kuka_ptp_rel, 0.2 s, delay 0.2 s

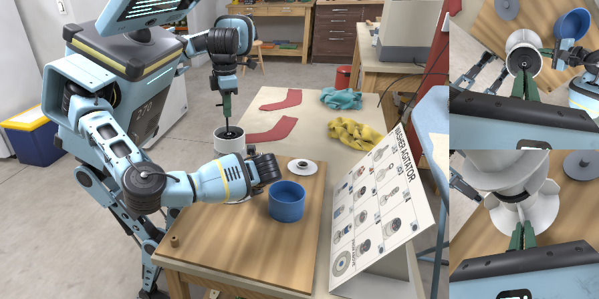R joints 88 34 -73 79 -71 88 -93, 472 -126 820, -46 48 -75, 72 69 0, 5. L joints 133 3 -86 91 -74 94 118, 415 -69 1055, 0 0 -100, 48 -88 0, 5. Torso joints 407. Camera 698 -890 1443, -29 81 -51, 95 31 -5

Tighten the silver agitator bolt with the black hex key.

R: GRIP(0.0)
L: PTP_REL {A1 -0.19, A2 0.01, A3 -0.17, A4 0.19, A5 -0.19, A6 -0.21, A7 0.11}
L: GRIP(0.0)
